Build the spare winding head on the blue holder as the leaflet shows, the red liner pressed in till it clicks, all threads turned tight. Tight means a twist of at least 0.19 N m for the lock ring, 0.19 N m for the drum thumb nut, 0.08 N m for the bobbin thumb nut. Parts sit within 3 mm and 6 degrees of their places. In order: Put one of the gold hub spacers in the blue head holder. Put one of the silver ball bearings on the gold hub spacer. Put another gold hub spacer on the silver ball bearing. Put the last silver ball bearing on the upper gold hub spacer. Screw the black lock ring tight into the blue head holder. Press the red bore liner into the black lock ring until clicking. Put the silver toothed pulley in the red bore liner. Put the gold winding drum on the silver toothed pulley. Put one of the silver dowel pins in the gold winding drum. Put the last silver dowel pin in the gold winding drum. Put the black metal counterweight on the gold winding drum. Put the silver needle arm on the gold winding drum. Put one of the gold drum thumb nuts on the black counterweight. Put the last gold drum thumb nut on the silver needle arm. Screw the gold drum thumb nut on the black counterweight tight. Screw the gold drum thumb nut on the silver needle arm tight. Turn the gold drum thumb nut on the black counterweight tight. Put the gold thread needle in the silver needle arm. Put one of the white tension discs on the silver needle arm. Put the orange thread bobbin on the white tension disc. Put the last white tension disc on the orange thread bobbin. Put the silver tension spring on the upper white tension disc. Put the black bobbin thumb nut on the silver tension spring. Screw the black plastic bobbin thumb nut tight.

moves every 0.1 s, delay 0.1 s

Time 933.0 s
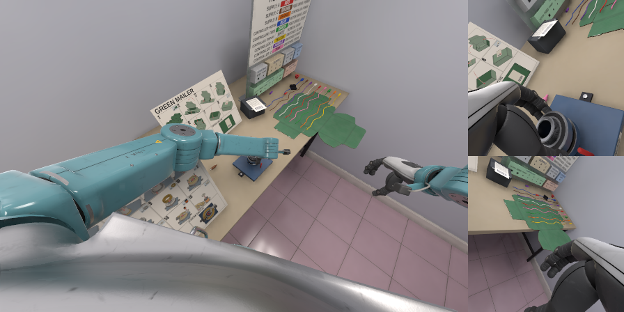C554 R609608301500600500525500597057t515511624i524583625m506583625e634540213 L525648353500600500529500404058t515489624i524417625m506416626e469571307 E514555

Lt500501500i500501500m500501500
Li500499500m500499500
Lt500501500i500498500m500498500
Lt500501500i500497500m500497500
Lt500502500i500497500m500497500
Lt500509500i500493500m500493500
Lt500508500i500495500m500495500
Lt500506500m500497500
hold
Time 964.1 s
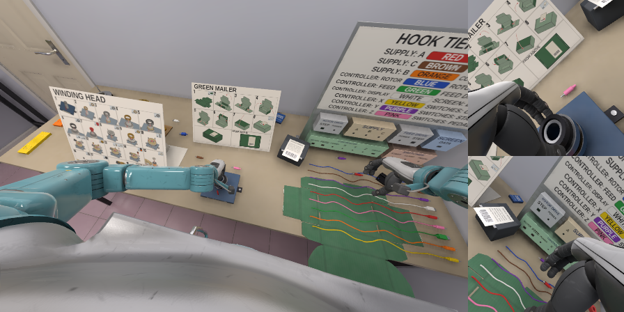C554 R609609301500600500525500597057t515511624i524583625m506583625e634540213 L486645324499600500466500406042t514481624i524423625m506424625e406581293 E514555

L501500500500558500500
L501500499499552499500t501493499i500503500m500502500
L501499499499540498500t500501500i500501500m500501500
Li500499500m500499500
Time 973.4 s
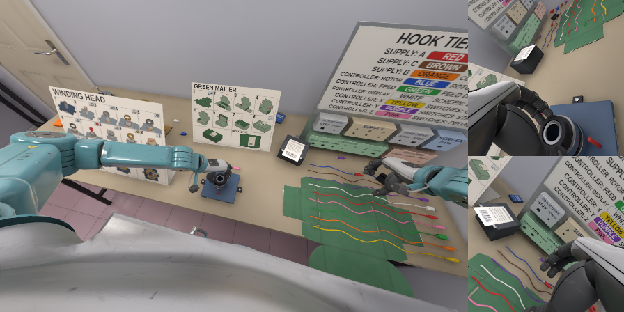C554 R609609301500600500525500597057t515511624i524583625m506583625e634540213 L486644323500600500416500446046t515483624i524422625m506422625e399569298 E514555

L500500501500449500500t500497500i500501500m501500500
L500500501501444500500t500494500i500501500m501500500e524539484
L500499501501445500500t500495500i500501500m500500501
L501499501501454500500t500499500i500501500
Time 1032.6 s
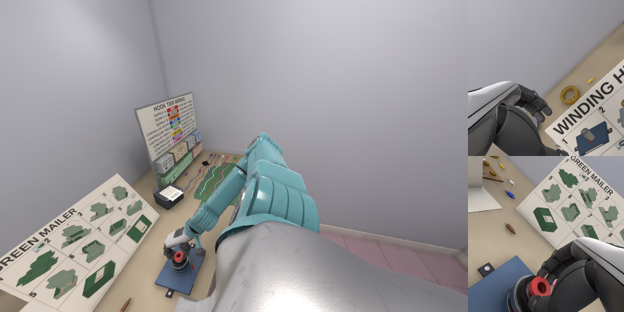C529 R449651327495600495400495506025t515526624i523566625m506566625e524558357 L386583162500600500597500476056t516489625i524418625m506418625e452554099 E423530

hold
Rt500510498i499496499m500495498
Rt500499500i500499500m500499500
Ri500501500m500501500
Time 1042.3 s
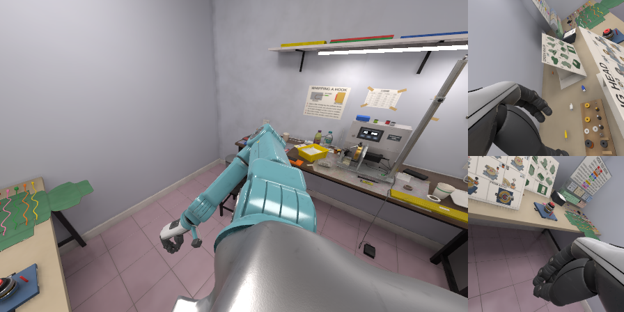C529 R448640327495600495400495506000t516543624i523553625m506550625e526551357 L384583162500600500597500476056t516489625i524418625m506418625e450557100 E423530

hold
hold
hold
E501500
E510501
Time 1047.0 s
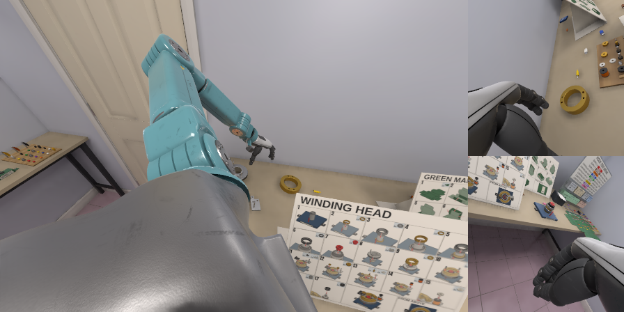C541 R594635160502600507591495541000t516543624i523553625m506550625e539546097 L530622382501600500408500460090t515506625i524401626m507401625e462521354 E575541

L470539531500496501500
L471539531501497500500
L472540531501497500500
L473539531500497500500
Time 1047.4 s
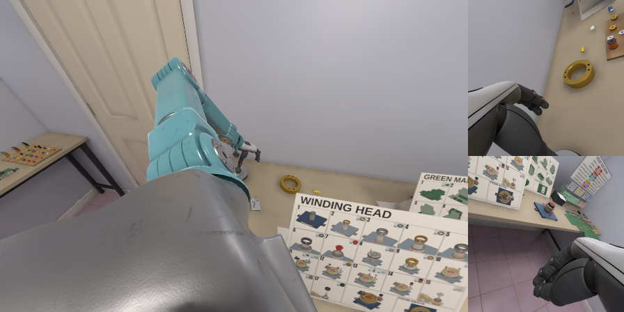C541 R594635160502600507591495541000t516543624i523553625m506550625e539546097 L517639395501600500410501456090t515506625i524401626m507401625e465533357 E575541

L474535528500497501500
L478530524501497501500
L485522517
L491514511501498500500
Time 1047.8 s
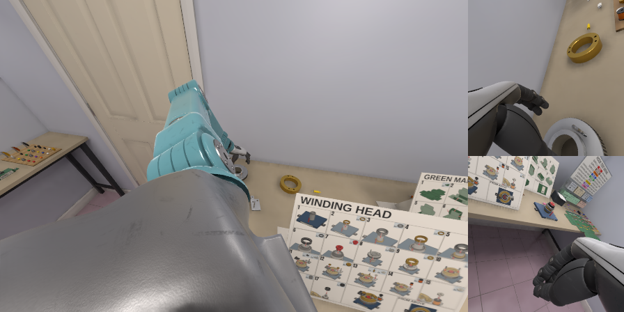C541 R594635160502600507591495541000t516543624i523553625m506550625e539546097 L508652404500600500412500453090t515506625i524401626m507401625e470545359 E575541

L495506506
L498502502
hold
hold
L500502501
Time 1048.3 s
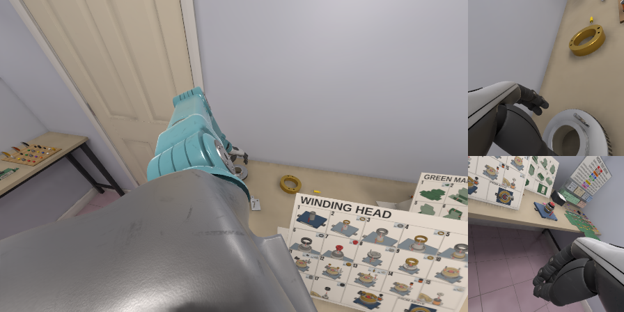C541 R594635160502600507591495541000t516543624i523553625m506550625e539546097 L507654406500600500412500452090t515506625i524401626m507401625e471547359 E575541

L499505501
L499510501
L499513501
L499514501
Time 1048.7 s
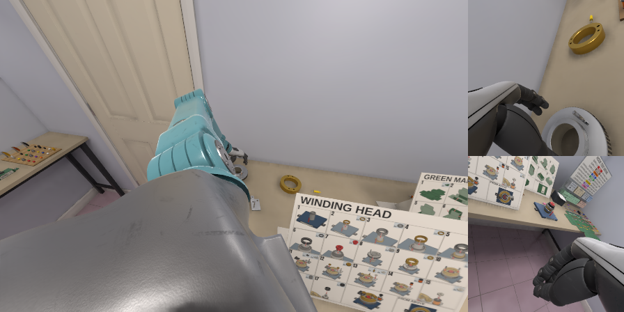C541 R594635160502600507591495541000t516543624i523553625m506550625e539546097 L507656406500600500412500452090t515506625i524401626m507401625e473551359 E575541

L499515501
L500515501
L500513500t500498500i500502500m500502500
L500510500t500496500i500505500m500505500
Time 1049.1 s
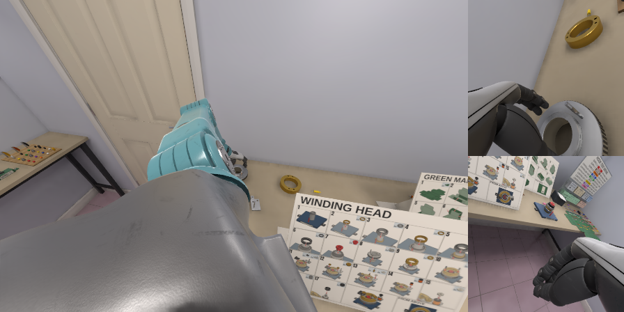C541 R594635160502600507591495541000t516543624i523553625m506550625e539546097 L506663407500600500412500452090t515506625i524401626m507401625e475557358 E575541

L500507500
Lt500497500i500504500m500504500
Lt500501500i499500500m500501500
Lt500494501i499503500m500504500
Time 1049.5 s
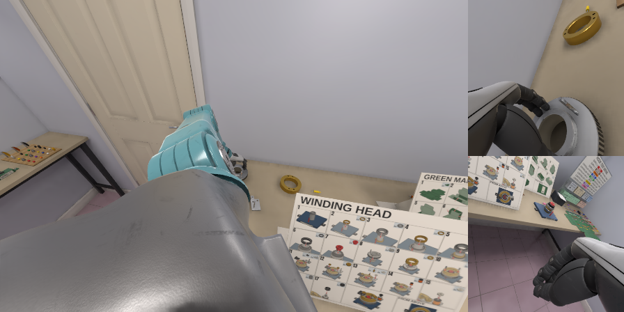C541 R594635160502600507591495541000t516543624i523553625m506550625e539546097 L506665407500600500412500452081t515502625i524406626m507406625e476559357 E575541

Lt500487501i499506501m500507500
Lt501476500i500512501m500512499
Lt501469497i499515500m500515498
Lt501471497i499513500m500514498
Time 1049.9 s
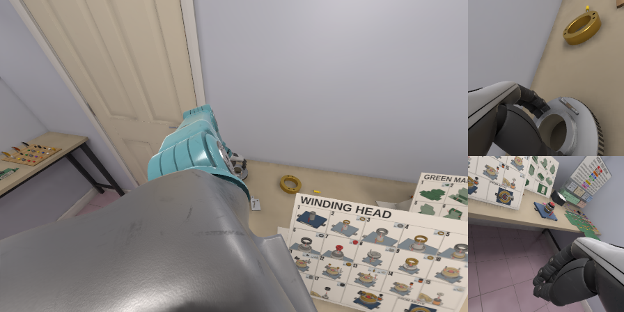C541 R594635160502600507591495541000t516543624i523553625m506550625e539546097 L506665407500600500412500452067t516493626i523412626m506411625e476559357 E575541

Lt501470496i499515499m500516498
Li499516499
hold
Li499515499
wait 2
L500498500
L500495500
L501488500
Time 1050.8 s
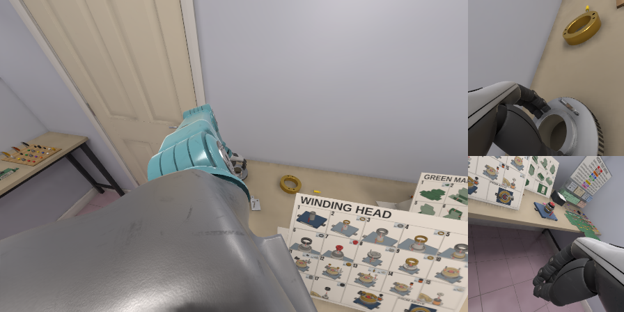C541 R594635160502600507591495541000t516543624i523553625m506550625e539546096 L506665406500600500412500452066t516494625i524413626m507412625e475558357 E575541

L502481499
L505474495500501500500t501468495i499515499m500517497
L508473488499503500500t502476491i499519496m499520496
L515468482500504500500t501482493i499518496m499518497
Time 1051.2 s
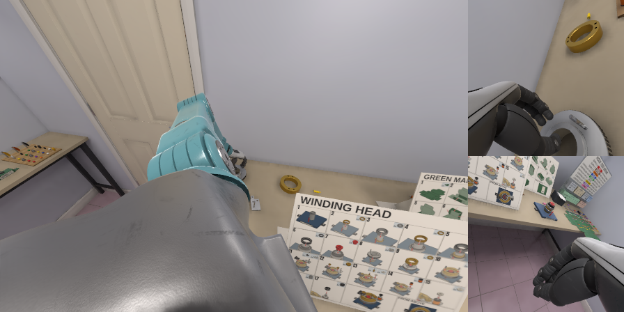C541 R594635160502600507591495541000t516543624i523553625m506550625e539546097 L508655404500600500412500453016t517461620i523430624m506430622e472548359 E575541

L515473481500504500500t498512504i501499501m500497503
L509485488t498515507i502496503m501494504
Lt498513507i502497503m501498504
Lt499502502m500503501
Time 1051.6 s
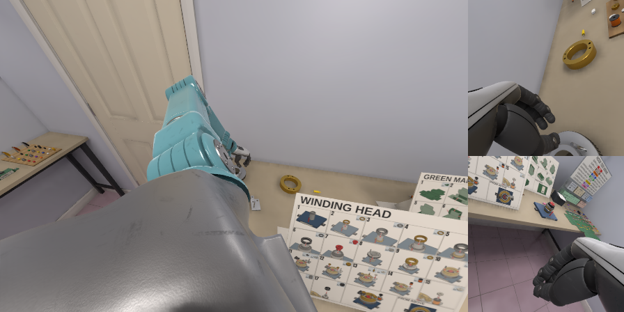C541 R594636160502600507591495541000t516543624i523553625m506550625e539546097 L512648399500600500410500456019t515467624i524434626m507433625e468540359 E575541

L500500500t500496500i500506500m500505500
Lt500494500i500506500m500506500
Li500506500
Lt500496500i500506500m500505500
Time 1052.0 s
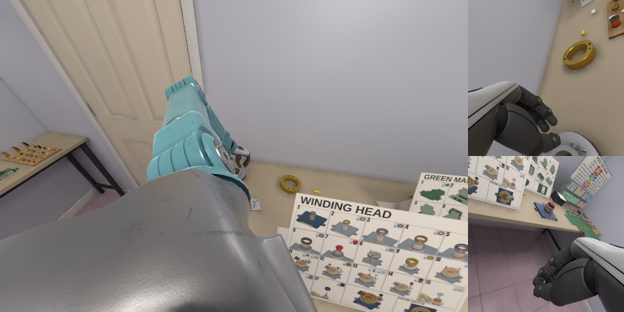C541 R594635160502600507591495541000t516543624i523553625m506550625e539546097 L512647399500600500410500456007t515463624i524441626m507440626e468540359 E575541

Lt500496500i500506500m500506500
Lt500505500i500497500m500498500
Lt500512500i499490500m500491500
L499501501t500518500i500482500m500485500
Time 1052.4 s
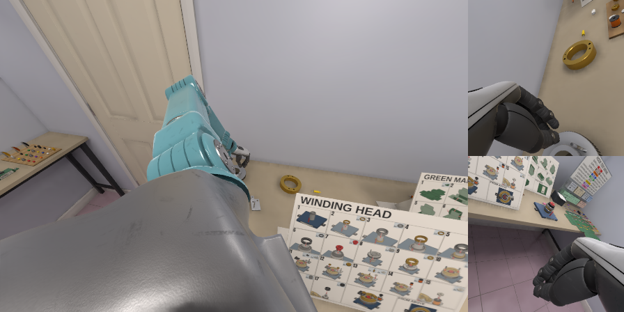C541 R594635160502600507591495541000t516543624i523553625m506550625e539546097 L512648399500600500410500456009t515465625i524441626m507440626e468540359 E575541

L498501502t500519500i500483500m500482500
L497501502500499500500t500519500i500482500m500482500
L497501501t500519500i500482500m500482500
L497501502500499500500t500519500i500481500m500482500
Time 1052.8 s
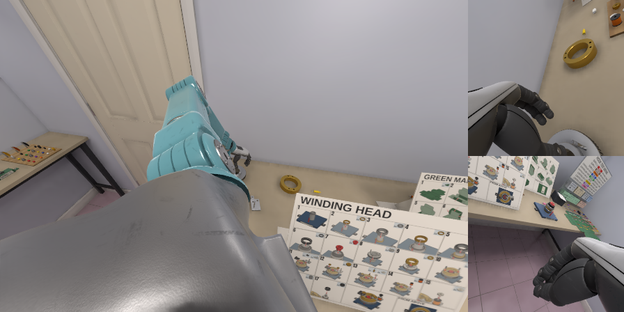C541 R594635160502600507591495541000t516543624i523553625m506550625e539546097 L511648400500600500410500456053t515487625i524419626m507419626e468540359 E575541

L497501502t500519500i500483500m500482500
L497502502500499500500i500488499
L497502502
L497501503500499500500
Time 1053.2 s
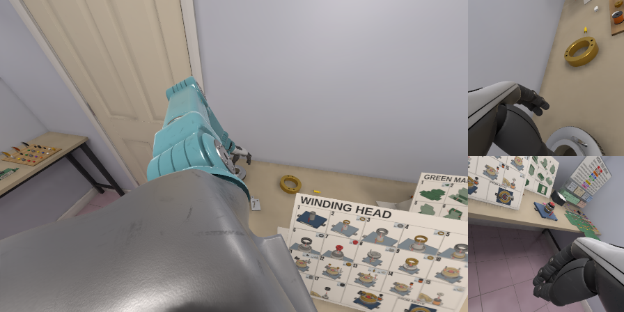C541 R594635160502600507591495541000t516543624i523553625m506550625e539546097 L510649401500600500411500454089t515506625i524401625m507401626e469541359 E575541

L496501503
L496502502500499500500
L497502502
L497502502500499500500
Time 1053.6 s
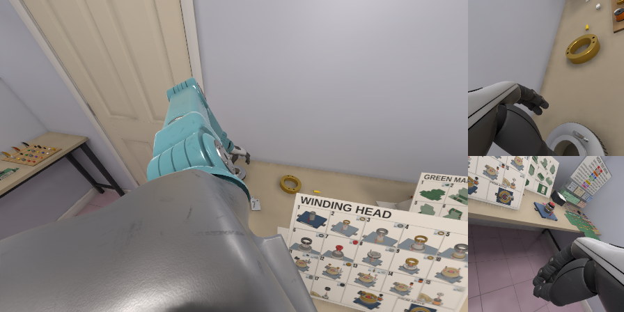C541 R594635160502600507591495541000t516543624i523553625m506550625e539546097 L509649402500600500412500453090t515506625i524401625m507401626e469541359 E575541

L497502502500499500500
L497502502500499500500
L497503502500499500500
L496503502
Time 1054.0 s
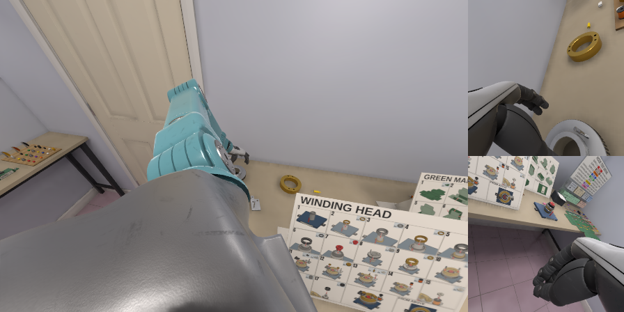C541 R594635160502600507591495541000t516543624i523553625m506550625e539546097 L507650403500600500412500452090t515506625i524401625m507401626e469542359 E575541

L496502503500499500500
L497502503
L497503502500499500500
L497503502
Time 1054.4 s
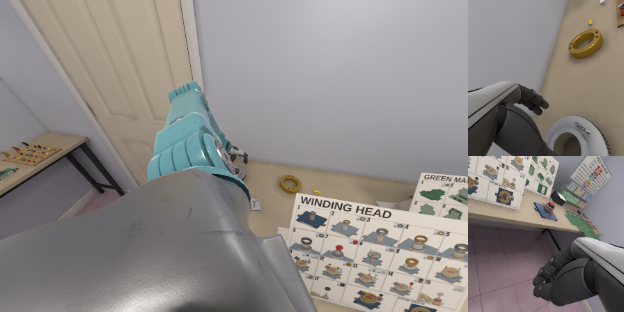C541 R594635160502600507591495541000t516543624i523553625m506550625e539546097 L506651404500600500413500451090t515506625i524401625m507401626e469544359 E575541

L497503502500499500500
L497503502500499500500
L496503502500499500500
L496503503500499500500
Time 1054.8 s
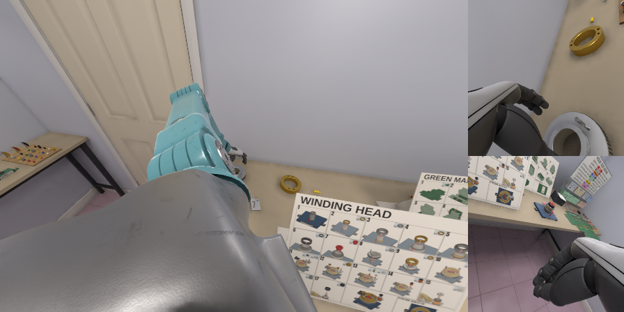C541 R594635160502600507591495541000t516543624i523553625m506550625e539546097 L505653404500600500413500450090t515506625i524401625m507401626e470545359 E575541

L497503502500499500500
L498502502
hold
L499501501
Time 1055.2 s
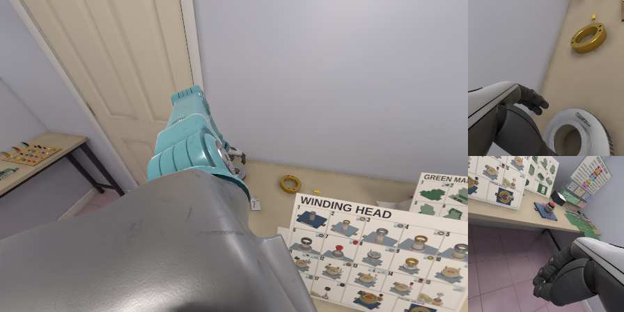C541 R594635160502600507591495541000t516543624i523553625m506550625e539546097 L504653405500600500414500449090t515506625i524401625m507401626e470546359 E575541

hold
hold
hold
L500503500
L500505499
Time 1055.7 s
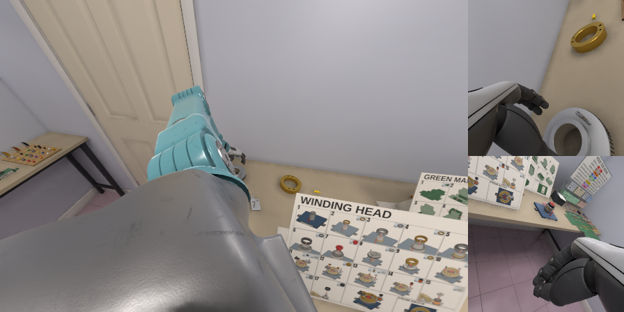C541 R594635160502600507591495541000t516543624i523553625m506550625e539546097 L503654406500600500414500449090t515506625i524401625m507401626e470546359 E575541

L500509499
L500512500
L500515500
L500515500
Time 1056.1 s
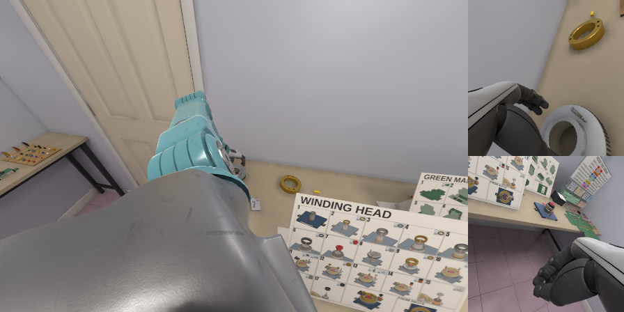C541 R594635160502600507591495541000t516543624i523553625m506550625e539546097 L503659405500600500414500449090t515506625i524401625m507401626e472551358 E575541

L500515500
L500513500t500498499i500504500m500502499
L500510500t500496499i500506500m500504499
L500507500t500496500m500504500
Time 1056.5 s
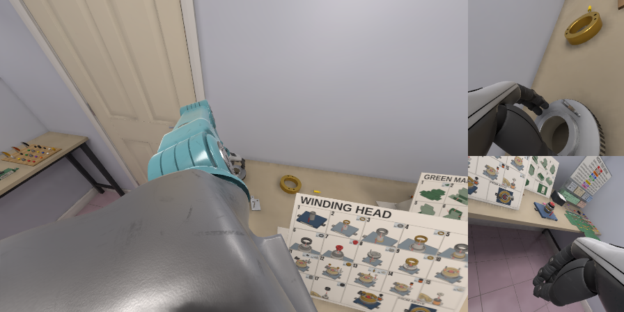C541 R594635160502600507591495541000t516543624i523553625m506550625e539546097 L503664405500600500414500449085t515504624i524404625m507403625e474557358 E575541

Lt500499500i500501500m500501500
Lt500494501i500503500m500504500
L500501500t500489501i499505501m500506500
Lt500484501i499508501m500509500
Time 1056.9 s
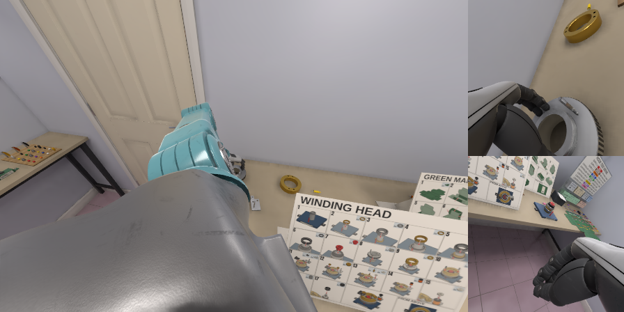C541 R594635160502600507591495541000t516543624i523553625m506550625e539546097 L503665405500600500414500449076t515498625i524408625m507407625e474558358 E575541

Lt501476499i499512500m499513499
Lt502468496i499516499m499515498
hold
Lt502468495i499518499m500516498
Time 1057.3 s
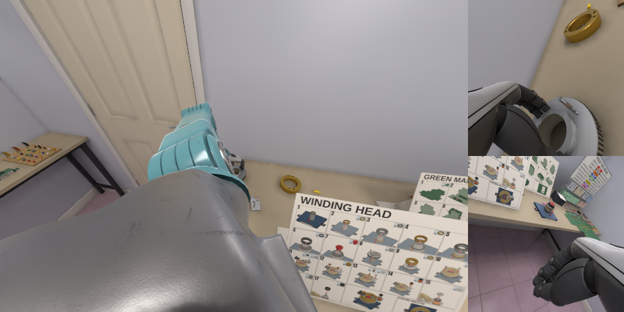C541 R594635160502600507591495541000t516543624i523553625m506550625e539546097 L503665405500600500414500449066t516493625i524412626m506412625e474557358 E575541

Lt501468495
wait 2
L500499500
L500496500
L500491500
L501485500
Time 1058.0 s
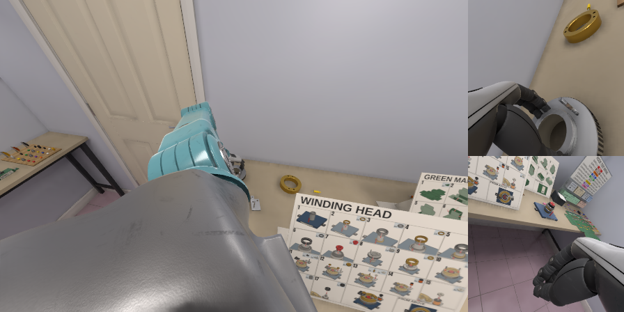C541 R594635160502600507591495541000t516543624i523553625m506550625e539546096 L503664405500600499414500449066t515493625i524412626m506412625e474556357 E575541

L504478498
L507472493500502500500
L512468487500503500500
L518464480500505500500
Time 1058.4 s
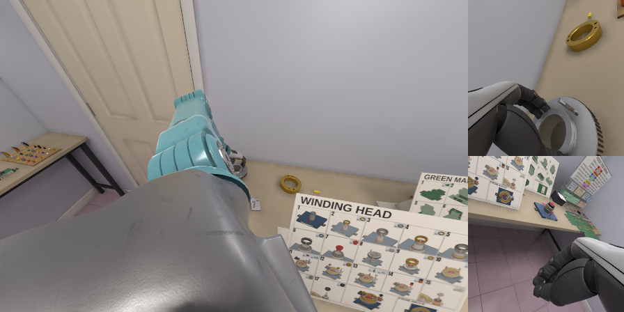C541 R594635160502600507591495541000t516543624i523553625m506550625e539546096 L506654402500600500413500451066t515493625i524412626m506412625e470545358 E575541

L524462473500506500500
L529460469500507499500
L531461466500507499500
L532462465500508499500
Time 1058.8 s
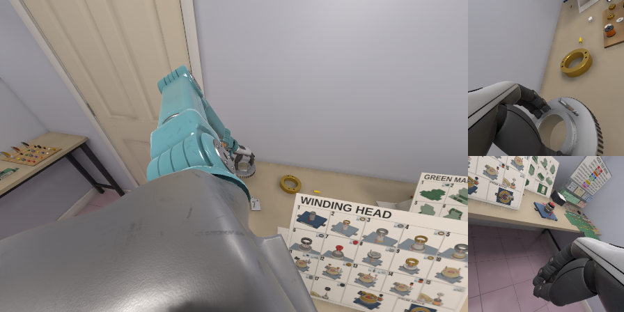C541 R594635160502600507591495541000t516543624i523553625m506550625e539546096 L517638390500600500409500459066t515493625i524412626m506412625e464531357 E575541

L533465464499508500500
L533468463499508500500
L531473465500508500500
L527477470500507499500
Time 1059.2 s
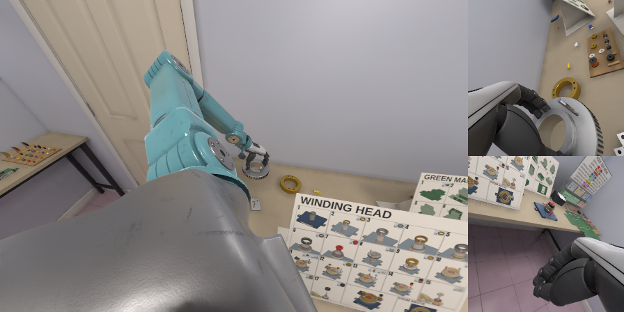C541 R594635160502600507591495541000t516543624i523553625m506550625e539546097 L531625376499600501405500470066t515493625i524412626m506411625e459526354 E575541

L519484478499505499500
L512489486499503499500
L506494493
L502497497500501500500
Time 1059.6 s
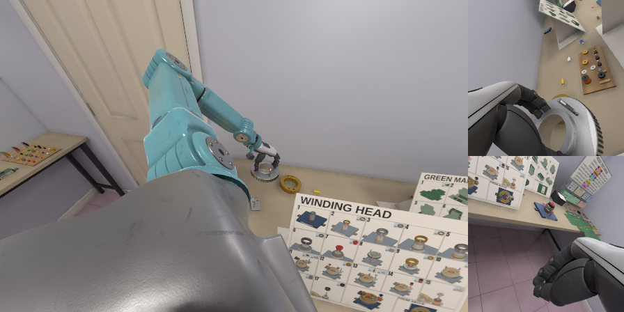C541 R594635160502600507591495541000t516543624i523553625m506550625e539546096 L536621369500600500403500475066t515493625i524412626m506411625e459525354 E575541

hold
hold
hold
B502499500
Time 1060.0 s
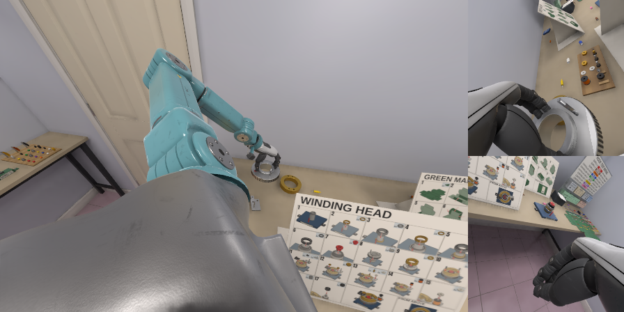C541 R594635160502600507591495541000t516543624i523553625m506550625e539546096 L536621369500600500403500475066t515493625i524412626m506411625e460525354 E575541

B507496500
B515492500
B524488500
B532484500
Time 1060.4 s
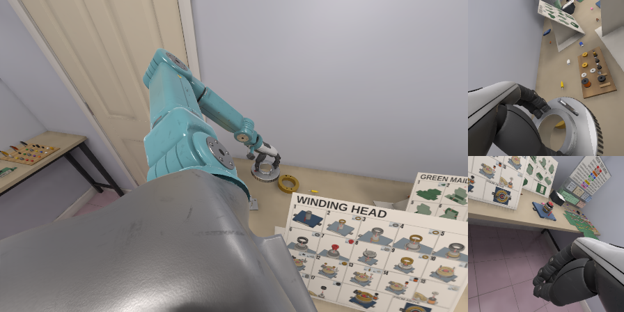C541 R595635160502600507591495541000t516543624i523553625m506550625e540546096 L537621369500600500403500475066t515493625i524412626m506411625e460525354 E575541

B538480500
B544477500
B550474500
B554472500
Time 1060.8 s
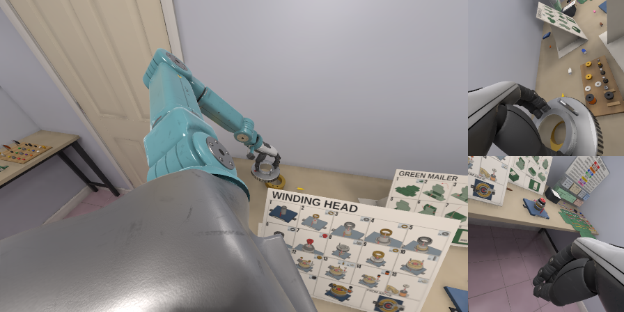C541 R594635160502600507591495541000t516543624i523553625m506550625e540546096 L537621369500600500403500475066t515493625i524412626m506411625e460525354 E575541

B557470501
B560469501
B561469500
B561469500
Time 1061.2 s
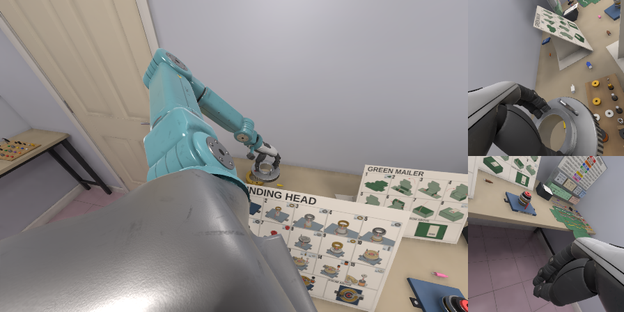C541 R594635160502600507591495541000t516543624i523553625m506550625e539546097 L536621369500600500403500475066t515493625i524412626m506411625e460525354 E575541

B561469500
B559469500
B556471500
B551473501
